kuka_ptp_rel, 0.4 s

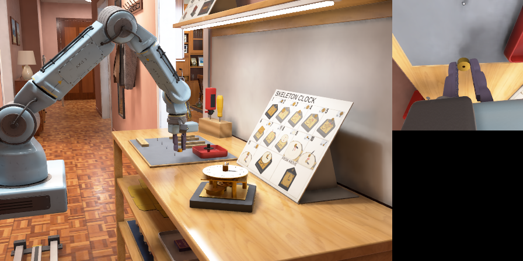R joints 3 42 22 102 -35 47 -81, 571 103 59, 1 0 -100, 99 17 1, 19. Torso joints 503. Base. Camera 180 -1253 387, 32 93 -19, 95 -32 0

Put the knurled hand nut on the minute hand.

PTP_REL {A1 14.16, A2 -2.09, A3 3.52, A4 0.51, A5 -1.89, A6 2.95, A7 -20.85}
GRIP(0.4)
